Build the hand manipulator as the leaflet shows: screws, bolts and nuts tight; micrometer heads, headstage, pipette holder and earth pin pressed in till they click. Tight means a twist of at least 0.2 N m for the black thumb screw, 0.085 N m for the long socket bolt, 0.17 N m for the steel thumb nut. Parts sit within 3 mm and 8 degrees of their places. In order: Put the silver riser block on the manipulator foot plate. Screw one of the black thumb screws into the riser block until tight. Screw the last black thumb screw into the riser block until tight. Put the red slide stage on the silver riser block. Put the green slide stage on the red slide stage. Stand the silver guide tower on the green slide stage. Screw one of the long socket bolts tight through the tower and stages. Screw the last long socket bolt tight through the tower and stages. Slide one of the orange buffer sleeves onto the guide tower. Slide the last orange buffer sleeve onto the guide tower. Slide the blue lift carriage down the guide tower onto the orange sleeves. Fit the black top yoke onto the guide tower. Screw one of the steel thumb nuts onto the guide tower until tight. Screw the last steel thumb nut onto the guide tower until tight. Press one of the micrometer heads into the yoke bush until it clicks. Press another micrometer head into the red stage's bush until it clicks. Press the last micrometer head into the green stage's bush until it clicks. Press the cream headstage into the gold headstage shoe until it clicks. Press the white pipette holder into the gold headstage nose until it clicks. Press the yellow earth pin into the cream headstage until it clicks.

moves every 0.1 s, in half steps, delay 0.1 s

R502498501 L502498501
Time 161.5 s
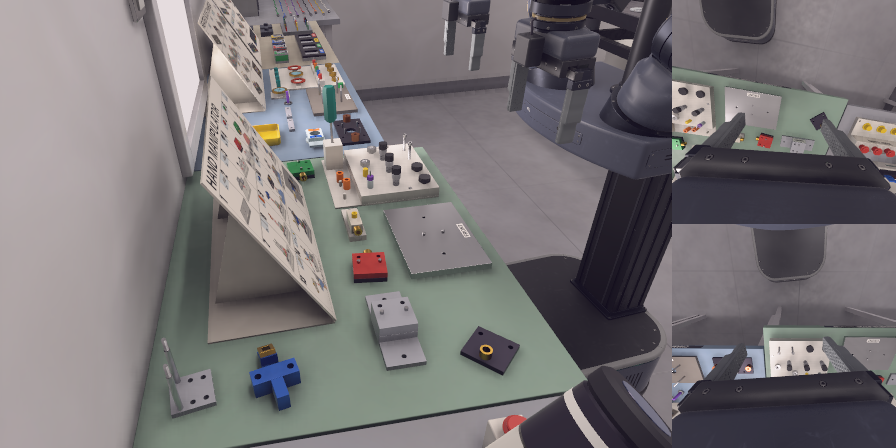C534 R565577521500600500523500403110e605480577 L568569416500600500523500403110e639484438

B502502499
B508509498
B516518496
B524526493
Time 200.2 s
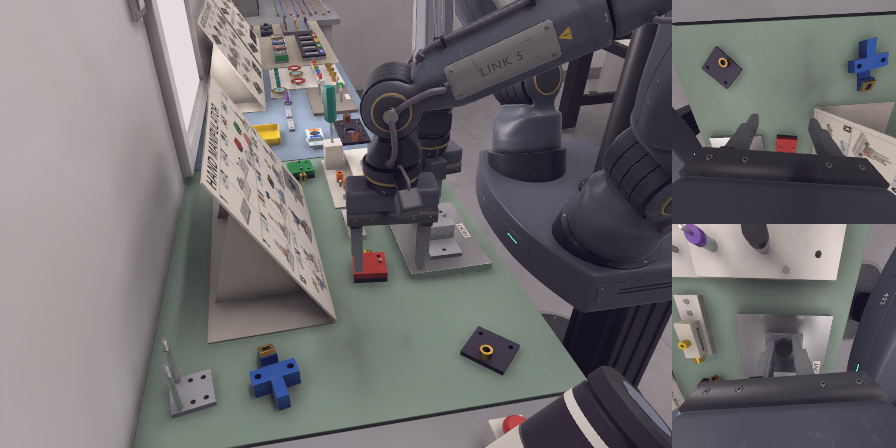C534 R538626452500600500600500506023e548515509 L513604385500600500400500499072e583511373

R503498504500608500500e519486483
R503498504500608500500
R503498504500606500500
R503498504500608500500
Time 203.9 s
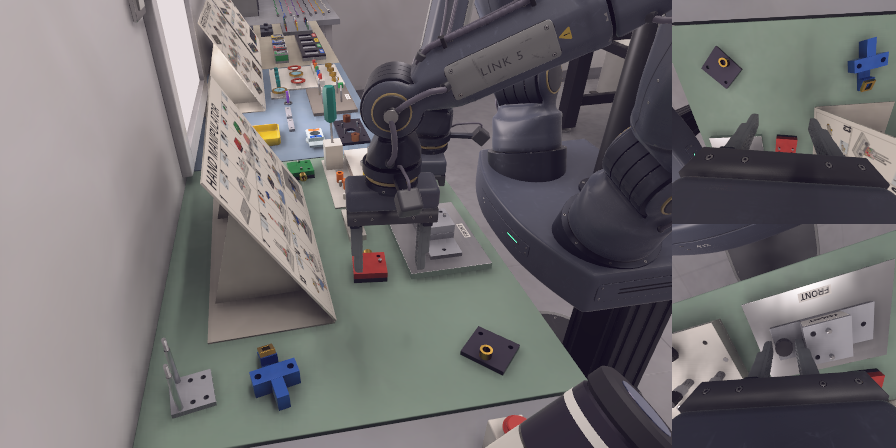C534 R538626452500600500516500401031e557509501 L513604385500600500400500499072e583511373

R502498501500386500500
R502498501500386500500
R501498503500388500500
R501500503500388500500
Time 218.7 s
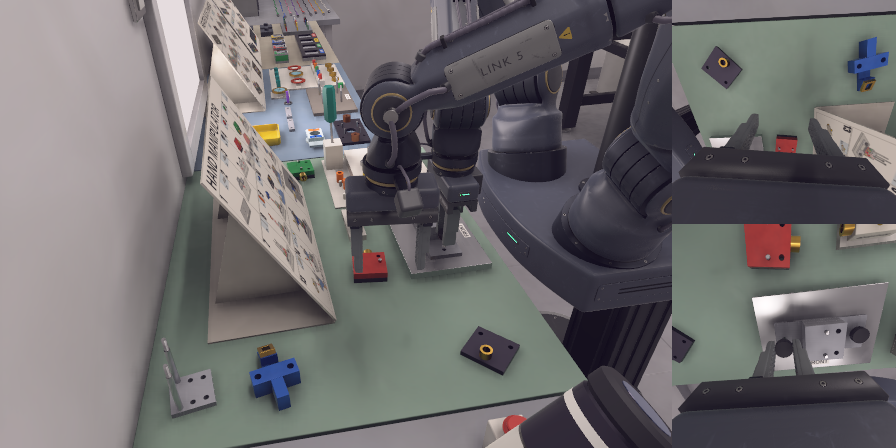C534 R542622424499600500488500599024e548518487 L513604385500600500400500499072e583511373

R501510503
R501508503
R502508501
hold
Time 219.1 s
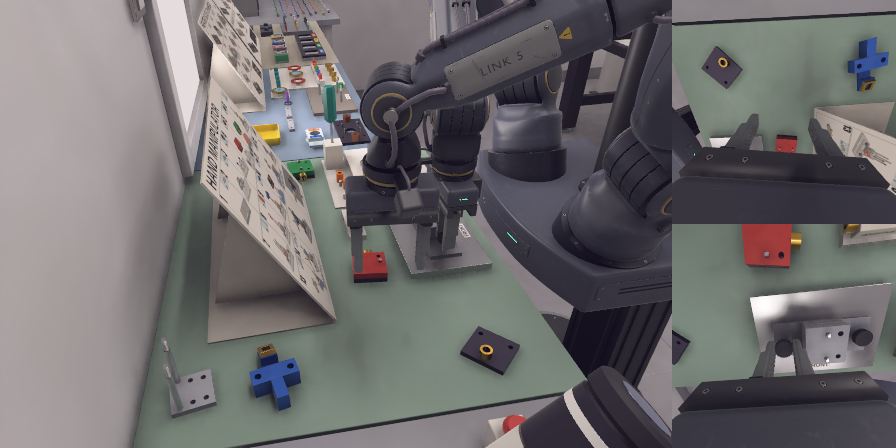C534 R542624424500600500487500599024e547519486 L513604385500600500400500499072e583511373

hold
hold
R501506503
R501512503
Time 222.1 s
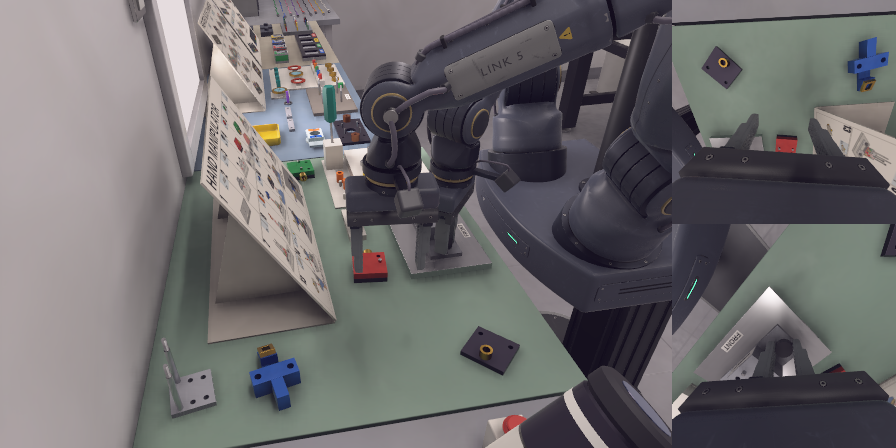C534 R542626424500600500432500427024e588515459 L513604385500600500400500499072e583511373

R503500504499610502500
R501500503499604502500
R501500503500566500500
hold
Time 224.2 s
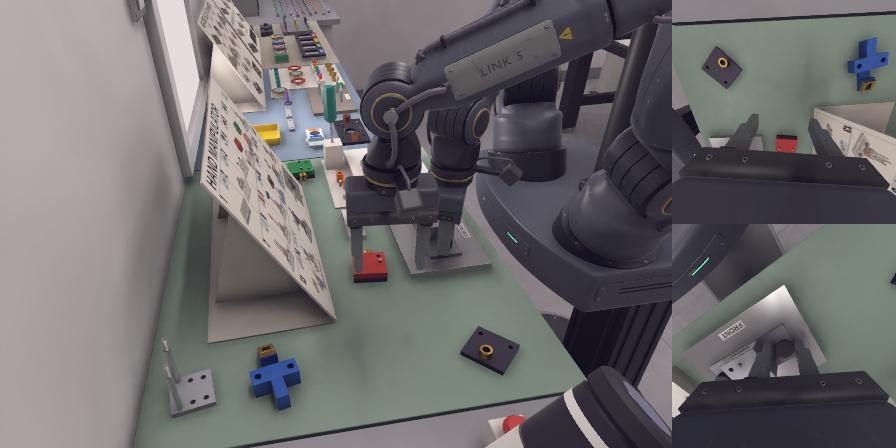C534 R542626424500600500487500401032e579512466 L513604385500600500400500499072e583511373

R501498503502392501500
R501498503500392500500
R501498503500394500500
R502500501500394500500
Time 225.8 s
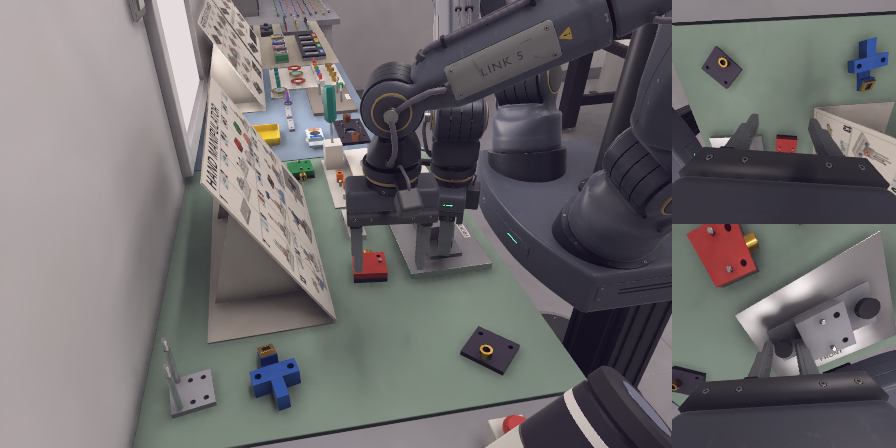C534 R542626424499600500507500600032e547519485 L513604385500600500400500499072e583511373

R501500503500392500500
R501498503500394500500
R501498503500392500500
R502500501500394500500
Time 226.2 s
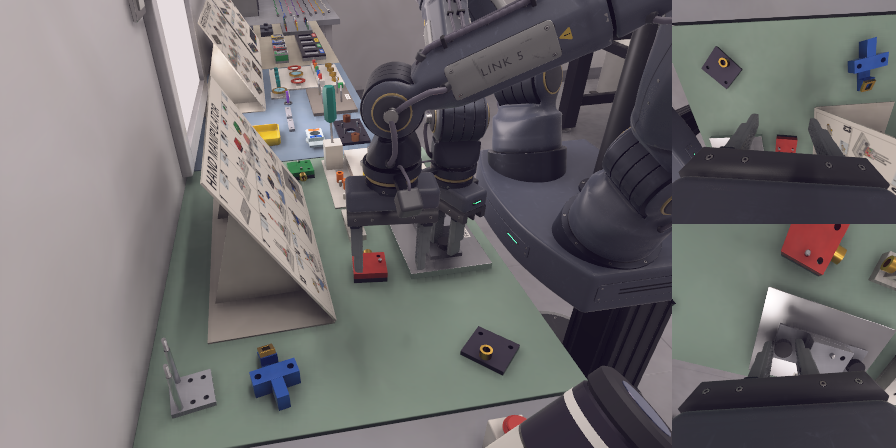C534 R542626424499600500433499574032e541524489 L513604385500600500400500499072e583511373

R502500501500398500500
R502500501500418500500
R502498501500440500500
R503500504500452500500e472528511
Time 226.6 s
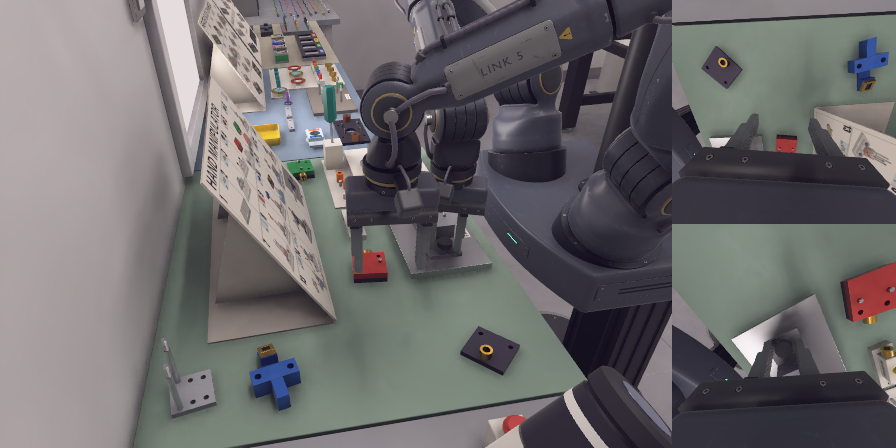C534 R542626424499600500401499512032e536528491 L513604385500600500400500499072e583511373

R504500502500456500500e437576525
R501498503500474500500e440578524
R497498501500492500500
R502498501
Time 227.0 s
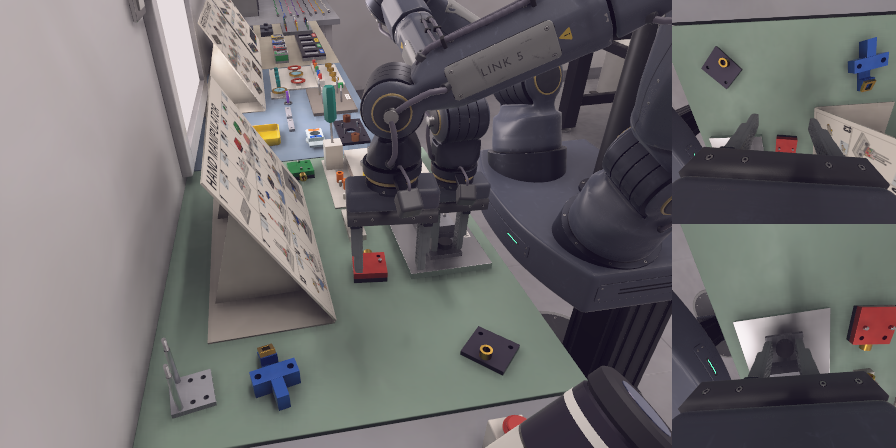C534 R541626424500600500400500491032e526540495 L513604385500600500400500499072e583511373

R504500502500500500468
hold
hold
hold
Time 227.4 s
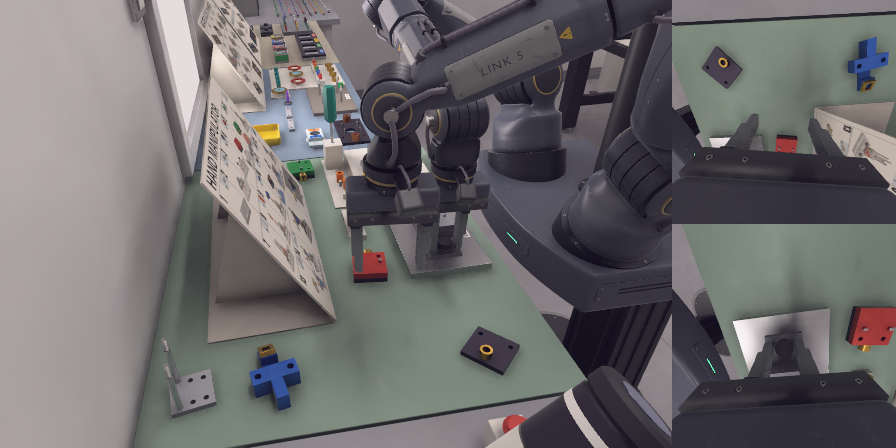C534 R542626424500600500400500491032e526540495 L513604385500600500400500499072e583511373

hold
hold
R502498501500506500500
R502498501500540500500
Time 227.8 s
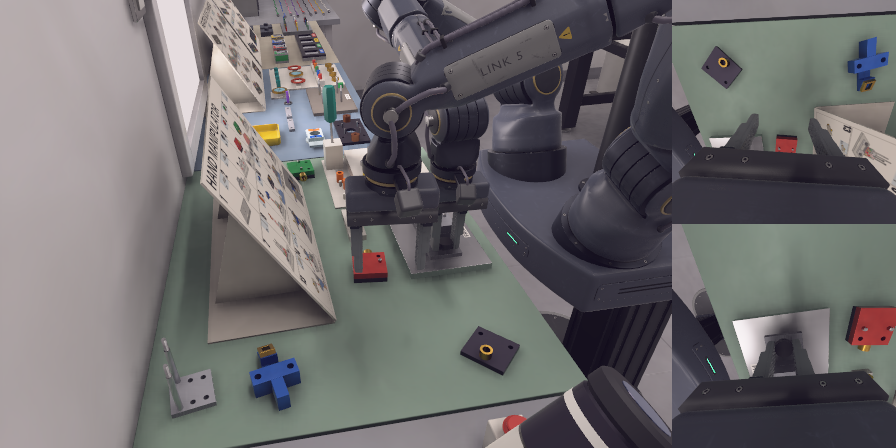C534 R542626424500600500400500491024e526540495 L513604385500600500400500499072e583511373

R502498501499580502500
R502498501499602502500
R502498501500606500500
R500498500500606500500e520476492
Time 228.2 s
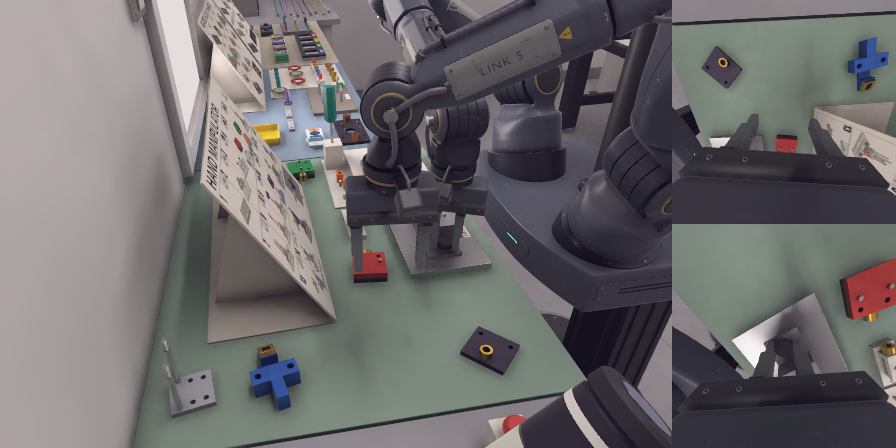C534 R542626424500600500412500547024e531534493 L513604385500600500400500499072e583511373

R500498500499606502500
R499498502499608502500
R499498502499606502500
R499498502499608502500
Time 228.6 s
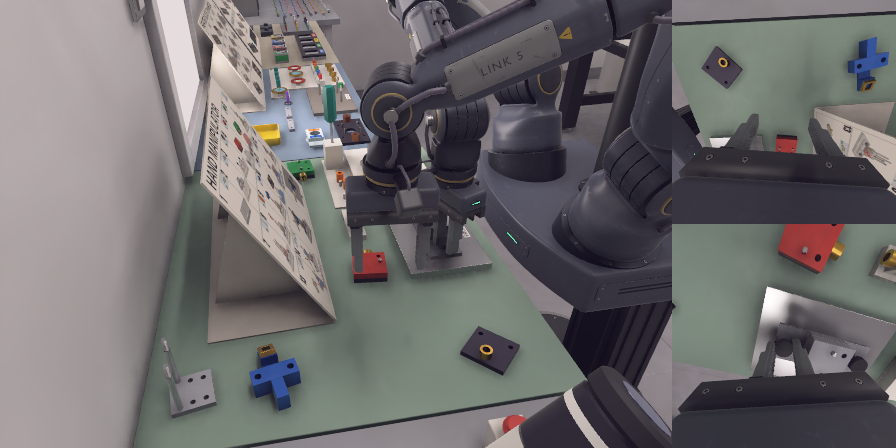C534 R542626424500600500481500598024e536528491 L513604385500600500400500499072e583511373

R499498502499606502500
R498498504499604502500
R498498504499608502500
R500498504499608502500
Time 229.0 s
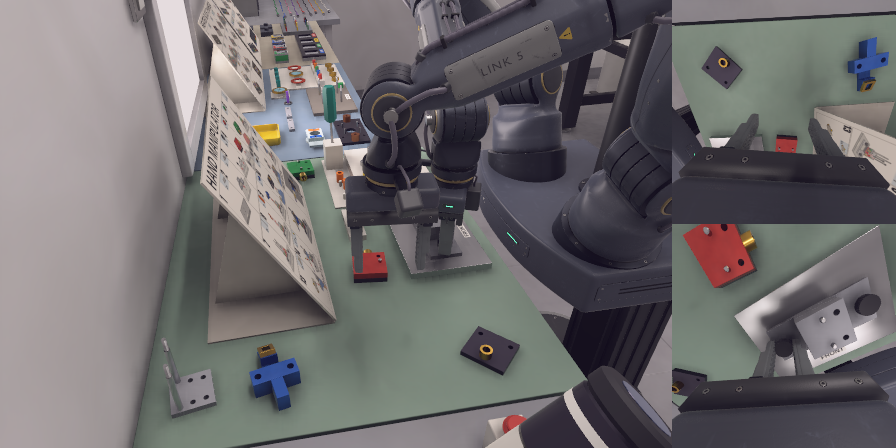C534 R542626423500600500547500588024e542523488 L513604385500600500400500499072e583511373

R500498504499606502500
R500498504499606502500e526482488
R500498504499606502500
R499498506499606502500
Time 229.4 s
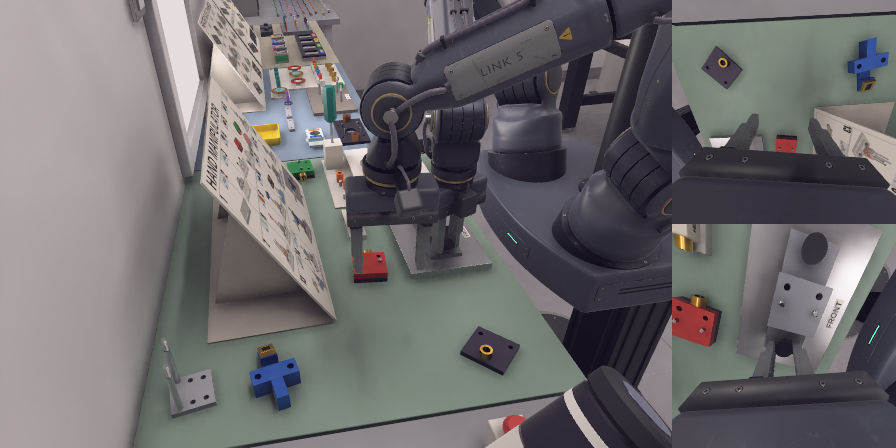C534 R542626423500600500595500530024e548519485 L513604385500600500400500499072e583511373

R501498507500608500500
R502498505500606500500
R502498505500604500500
R502498505500606500500
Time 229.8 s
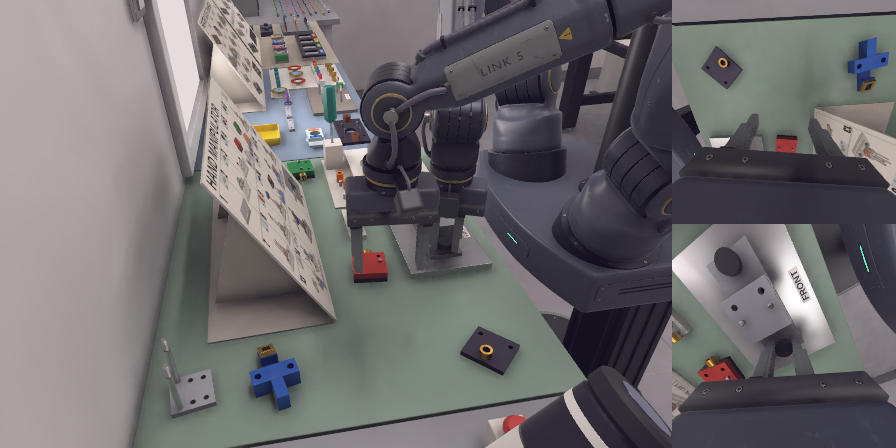C534 R541627423500600499589500454024e555516481 L513604385500600500400500499072e583511373

R504498506500608500500
R504498506500606500500
R505498504500606500500
R505498504500606500500
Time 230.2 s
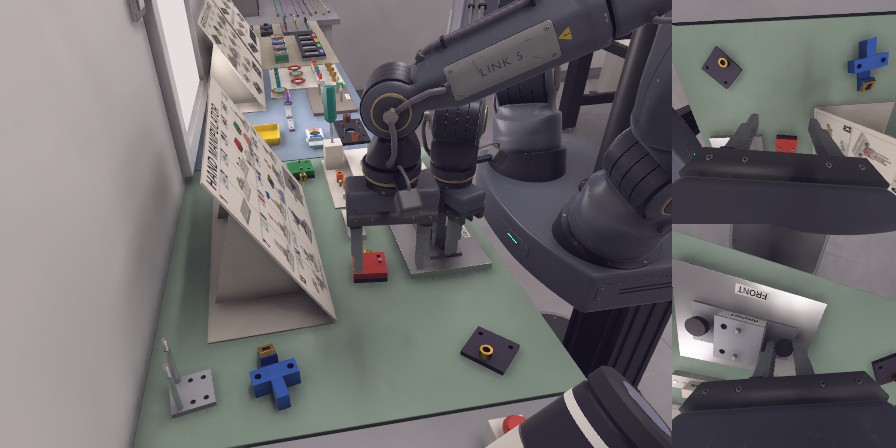C534 R541627423499600500529500404024e563513476 L513604385500600500400500499072e583511373

R505498504498606499500
R505498504498608499500
R503498504500602500500
R504498502500568500500
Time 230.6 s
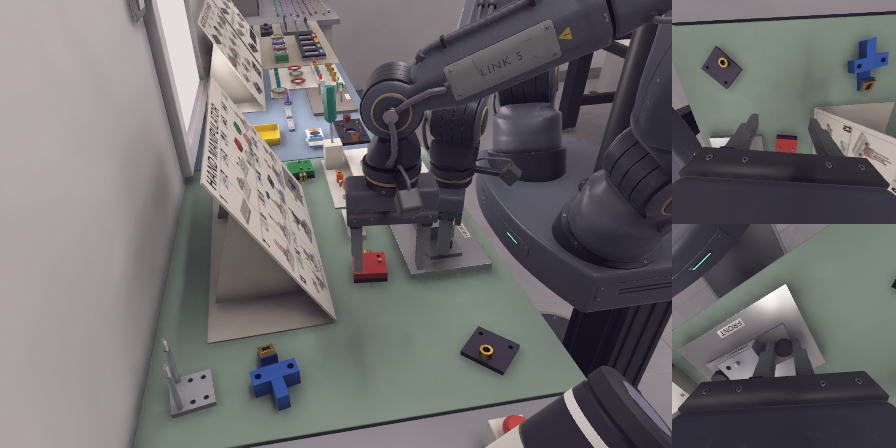C534 R541627424499600500446500416024e571512471 L513604385500600500400500499072e583511373

hold
R504496502500504500500
hold
R504496502500500500510
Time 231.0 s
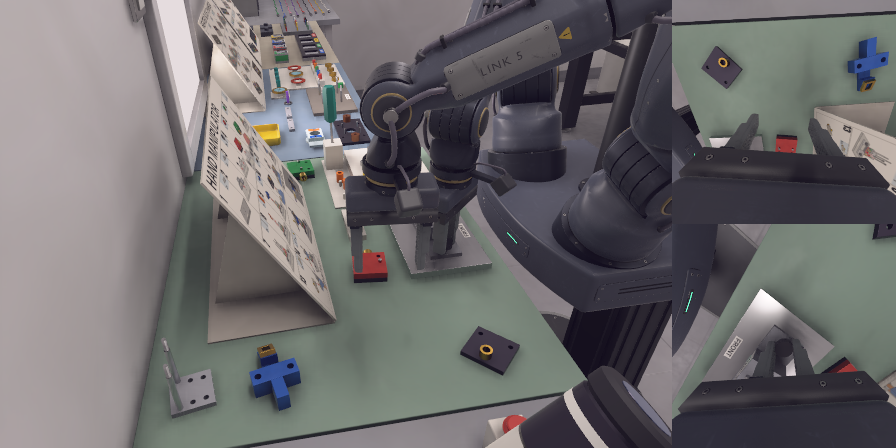C534 R541627424499600500436500423024e572512470 L513604385500600500400500499072e583511373

R504496502500500500508
hold
hold
R501500503500494500500
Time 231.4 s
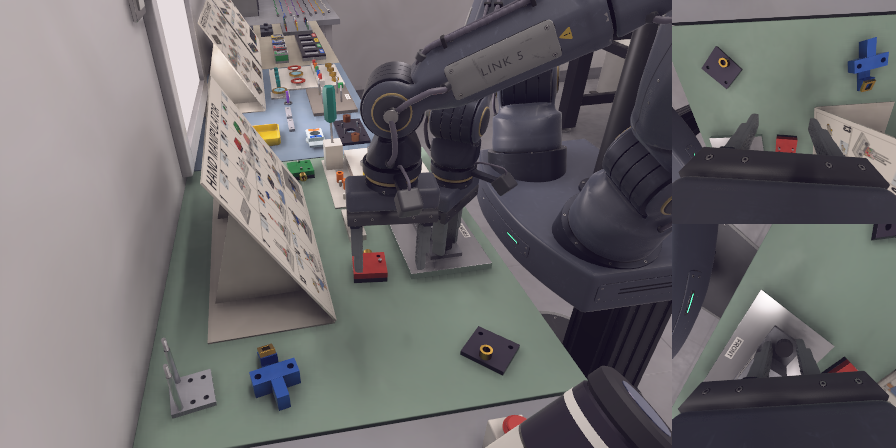C534 R542626424499600500436500423032e572512470 L514604385500600500400500499072e583511373

R501500503500458500500
R501500503500418500500
R501500503500398500500
R501498503500394500500
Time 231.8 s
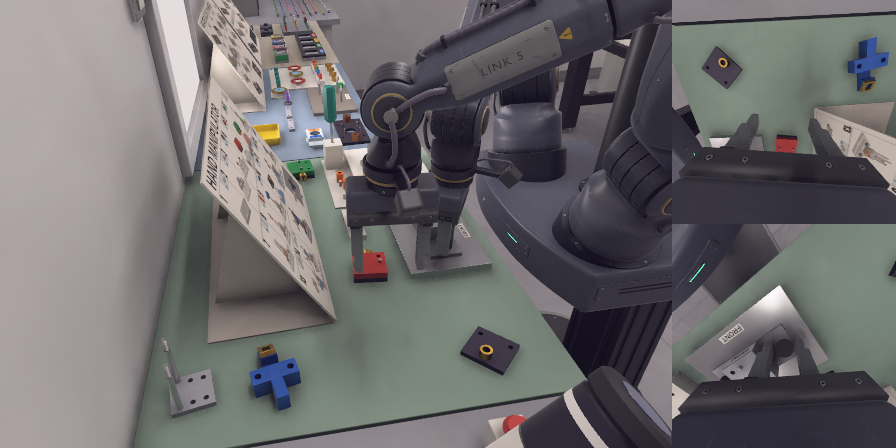C534 R542626424499600500491500400032e567512473 L513604385500600500400500499072e583511373

R502498501500392500500
R502498501500394500500
R502500501500394500500
R501498503500392500500
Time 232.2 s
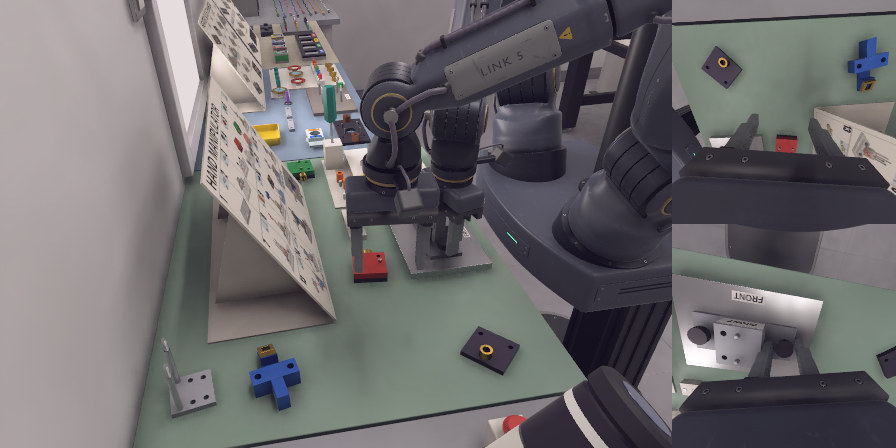C534 R542626424499600500565500424032e559514478 L513604385500600500400500499072e583511373

R501500503502394501500
R502498501500394500500
R502498501500392500500
R501498503500394500500
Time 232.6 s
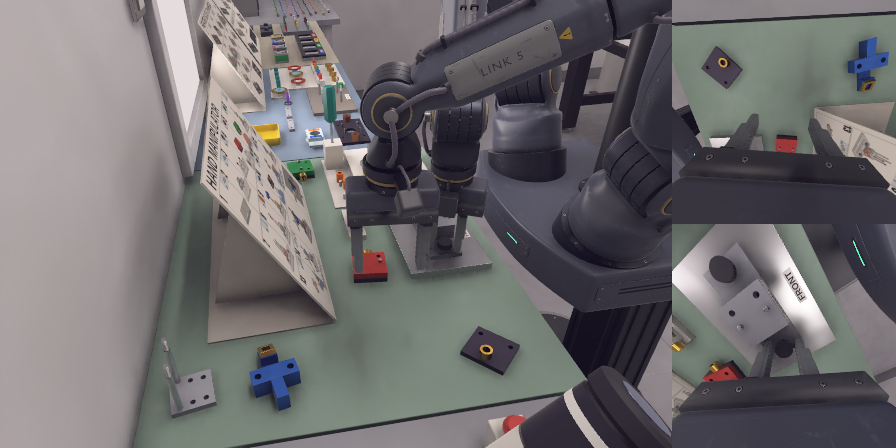C534 R542626424500600500598500482032e552517483 L513604385500600500400500499072e583511373

R501500503500392500500
R501500503502392501500
R502500501502394501500
R502498501500394500500
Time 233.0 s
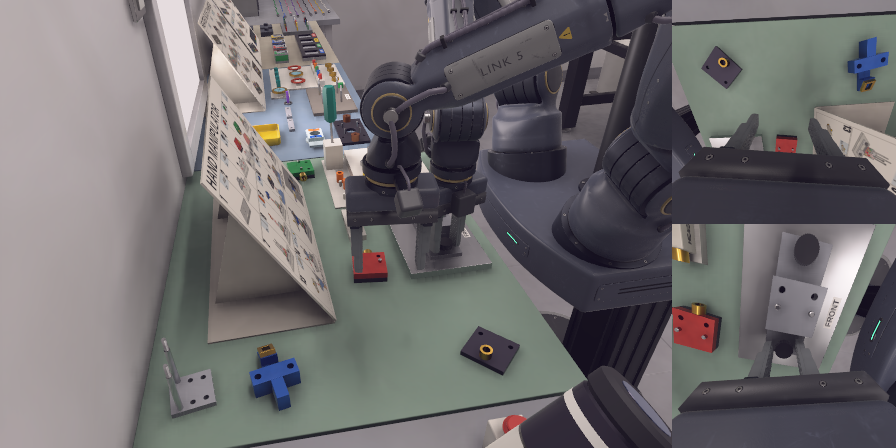C534 R542626424500600500576500566032e545521486 L513604385500600500400500499072e583511373

R502498501500392500500
R503500504500392500500
R501500503500394500500e465530519
R502500501500394500500
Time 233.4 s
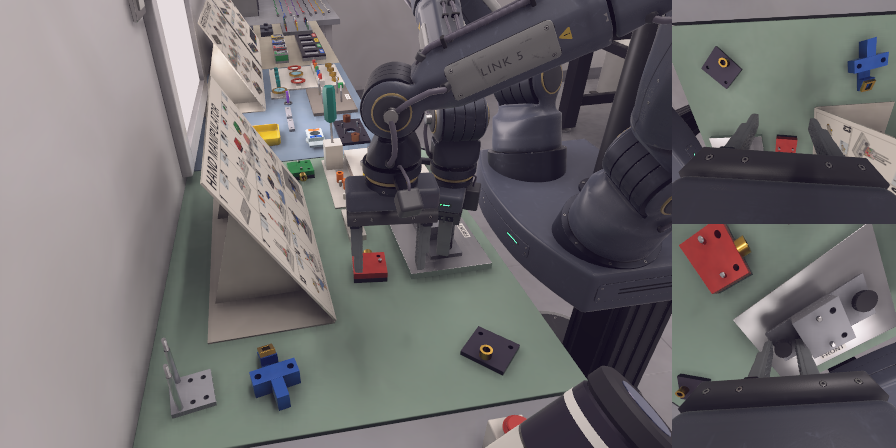C534 R542626424500600500505500600032e538526490 L513604385500600500400500499072e583511373

R502500501500392500500
R502498501500394500500
R501498503500392500500
R501498503500392500500
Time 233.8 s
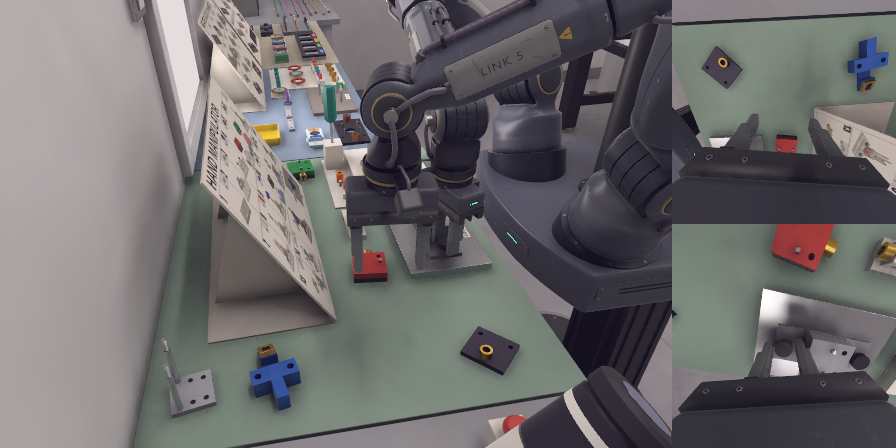C534 R542626424500600500433500574032e532532493 L513604385500600500400500499072e583511373

R501500503500392500500
R502500501500396500500
R502500501500414500500
R502498501500438500500
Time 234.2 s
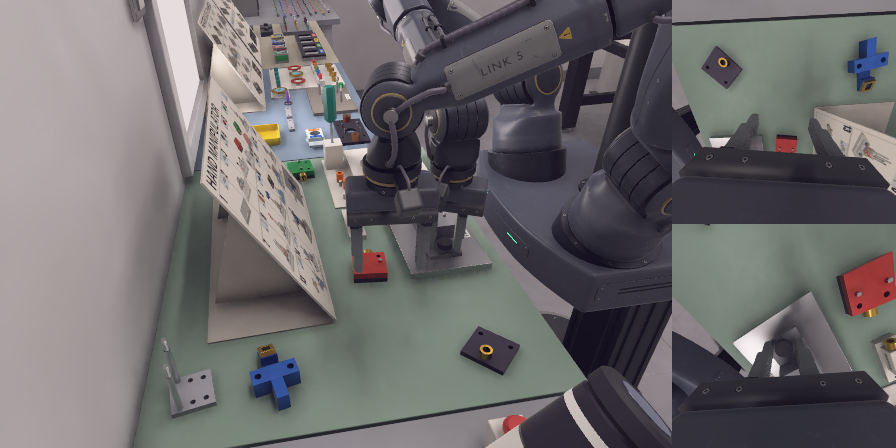C534 R542626424500600500402500520032e528538495 L513604385500600500400500499072e583511373

R502498501500450500500
R501500503499456502500e479532508
R501500503499472502500
hold
